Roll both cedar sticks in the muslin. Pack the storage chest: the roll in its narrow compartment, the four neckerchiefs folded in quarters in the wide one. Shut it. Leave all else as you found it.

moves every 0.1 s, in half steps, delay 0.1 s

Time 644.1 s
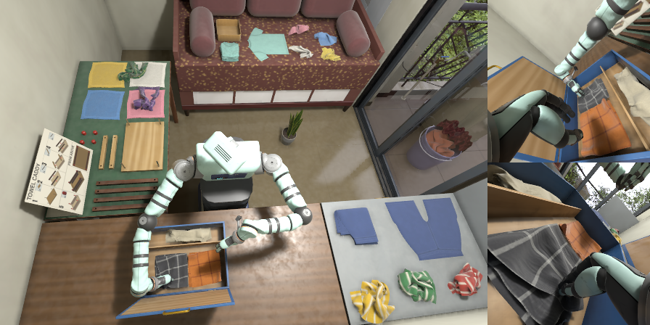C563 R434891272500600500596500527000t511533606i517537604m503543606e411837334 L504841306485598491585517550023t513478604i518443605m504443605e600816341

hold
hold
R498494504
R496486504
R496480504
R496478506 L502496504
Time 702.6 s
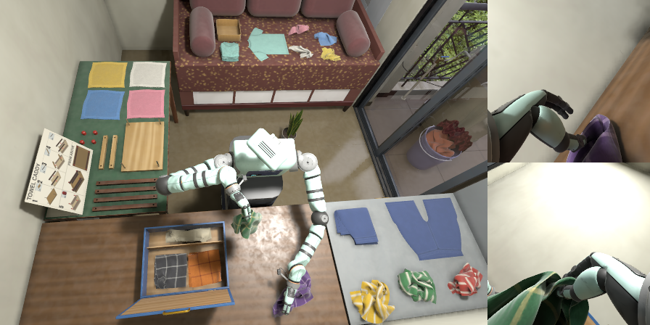C563 R528779327533571437532429437000t513530606i518542605m503542606e436791365 L584878241489587451519550585041t513488604i518434605m504434605e631841345

L501486510
L501486510
L502484508
L500484508
L502488508
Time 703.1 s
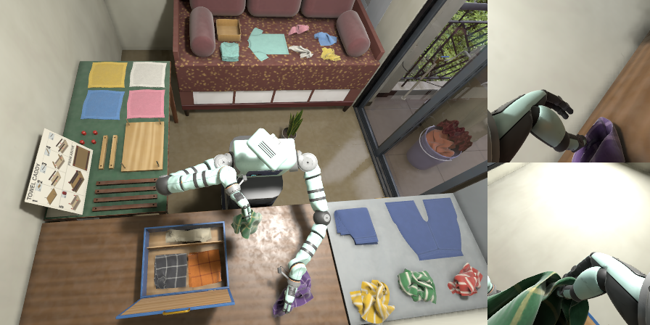C563 R528779327533571437532429437000t513530606i518542605m503542606e436791365 L584874243489587451519550585041t513488605i517434605m504434605e634840346

hold
hold
hold
R504496500 L503482510
R508496498 L507464520500502500500
R512496499500502500500 L512448531500504500500
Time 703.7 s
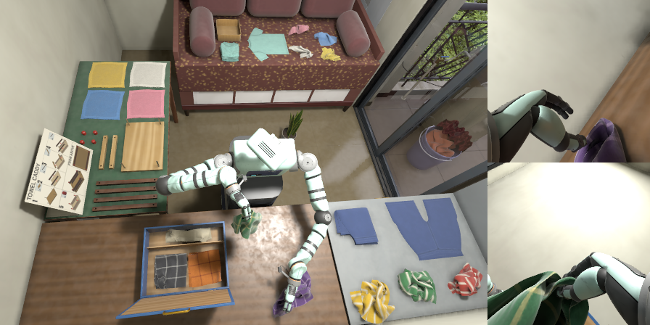C563 R528779326533571437532429437000t513530606i518542605m503542606e437791364 L584872244489587451519550585041t513488605i517434606m504434605e635840346

R514494497498504500500 L518438539500506502500e551468511
R516494493498504500500 L525440547505504510500
R517494491500506500500 L531446554511500519500
R517496491500506500500 L533452558513498523500
R516496493500506502500 L535456562513498525500
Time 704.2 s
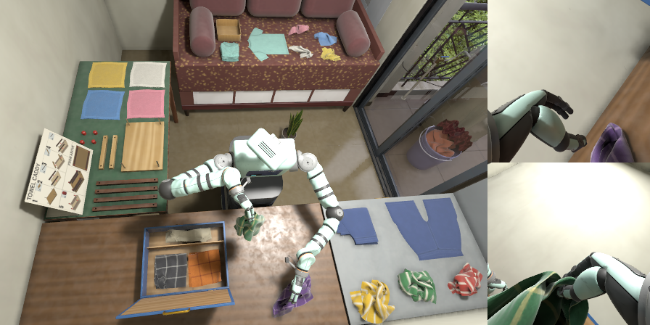C563 R532778324531571436530429436000t513530606i518542605m503542606e441789359 L589858255482587454517548586041t513488605i517434606m503434605e651833351

R516494493500506502500 L535458562515498525500
R516492493500506500500 L535458562515496525500
R514494493498506500500 L537458562515496525500
R515496491498506500500 L535458562515498527500
R515494491500508500500 L533460562515498527500e547466549
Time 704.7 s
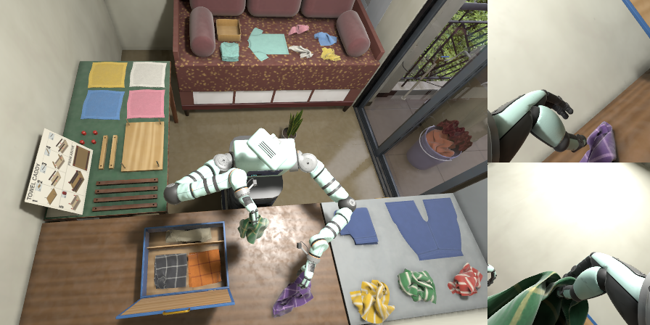C563 R536778321526571434527429435000t513530606i518542605m503542606e448787353 L598847272463586464504540592041t513488605i517434606m503434605e667828362

R515494491500508500500 L531462562515498525500
R514494493500506500500 L525470563515498525500
R512496493500506500500 L516478565515498527500
R510496493498506500500 L511482563514496529500
R508496492498506500500 L509488563514496529500
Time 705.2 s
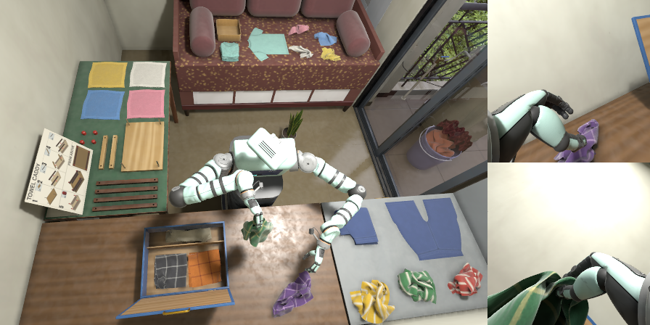C563 R540777318522571433523429433000t513530606i518542605m503542606e454784349 L605838289444578473493528596041t513488605i517434606m503434605e679820377

R510494493500506498500 L506490564517498527500
R511494491500506500500 L504488564517498527500
R510494493500504500500 L504488564514498529500
R508496492500504500500 L505490562515498527500
R506496494500506500500 L503492554513498523500
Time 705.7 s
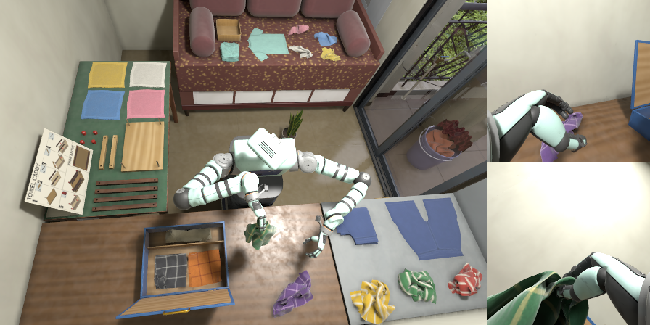C563 R543777314519571432519429432000t513530606i518542605m503542606e459782346 L607835306426564481485511598041t513488605i517434606m503434605e686814392

R506496496 L502494542509498519500
R504496496 L500494530507498514500
R500496498498502500500 L499494520506500508500
L497498512
L498498506
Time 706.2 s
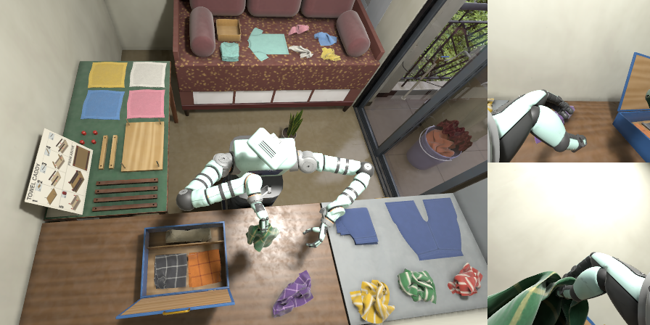C563 R544776312516571431517429431000t513530606i518542605m503542606e462781345 L607834316417553484482500598041t513488605i517434606m503434605e687807402

L498496504500500500500
L498496502
hold
hold
hold
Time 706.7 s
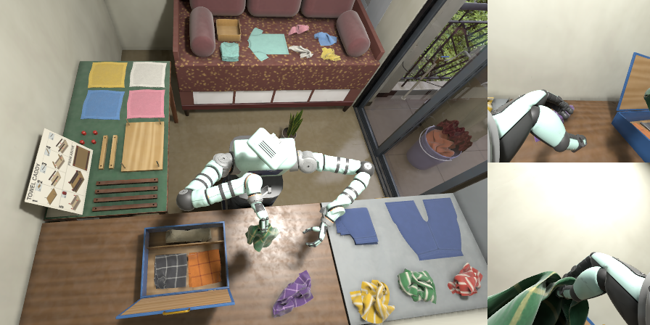C563 R544776312516570431517429432000t513530606i518542605m503542606e462781345 L607834317417553485482500598041t513488605i517434606m503434605e687807403

hold
hold
hold
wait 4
R500494502502494500500 L496496500500502502500
R498490500502490500500 L492494498500502504500
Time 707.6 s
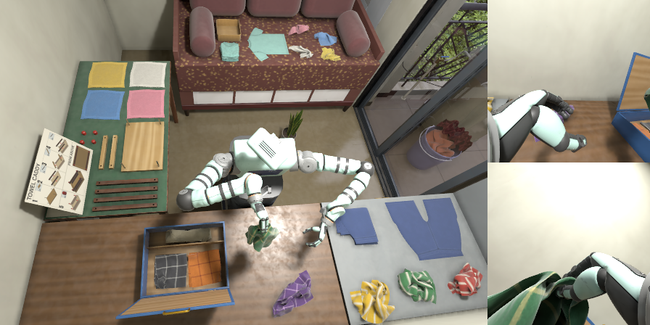C563 R545776313517571431517429432000t513530606i518542605m503542606e462781345 L607834317417553485482500598041t513488605i517434606m503434605e687807403

R496486500500484498500 L488490495500504504500
R496482498498478498500 L486488493500506506500
R496480498500476500500 L484488491498506506500
R496480498500476500500 L484488491498506506500
R496482498500478500500 L484488493500506508500
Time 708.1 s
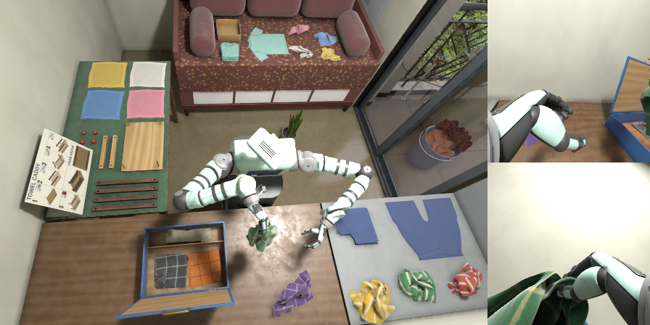C563 R545772312529571436529430435000t513530606i518542605m503542606e458786345 L604832315413549489487500599041t513488605i517434606m503434605e687810399

R496482496500478500500 L484488493500506508500
R498482498500476500500 L484488491500508506500
R496480498498476498500 L486488491500508506500
R496480496498476498500 L486488493500506506500
R496480496500478500500 L484488493498506508500
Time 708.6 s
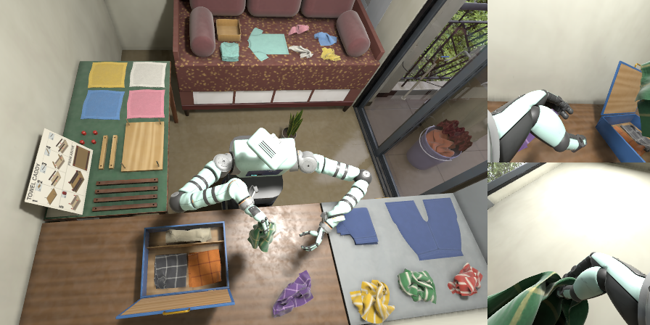C563 R545767310544571445544429445000t513530606i518542605m503542606e453793346 L599829312410542495494499600041t513488605i517434606m503434605e686815393

R498480498500478500500 L484488491498506508500
R498482498500476498500 L486488491500506506500
R498482496500476498500 L486488493500506506500
R498480496500478500500 L484488491500506508500
R498482498500478500500 L484488491500506508500
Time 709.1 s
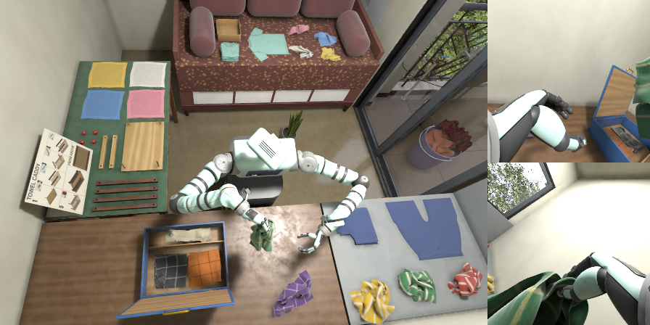C563 R545763309555571456555430456000t513530606i518542605m503542606e453797344 L595826309407536501501500600041t513488605i517434606m503434605e684820388

R498482498500476500500 L484486493500506506500
R496482498498476500500 L482486493500506508500
R496482500500478498500 L482484491500506508500
R498482500500478500500 L482484493500506508500
R498482500500476500500 L482484493502506508500
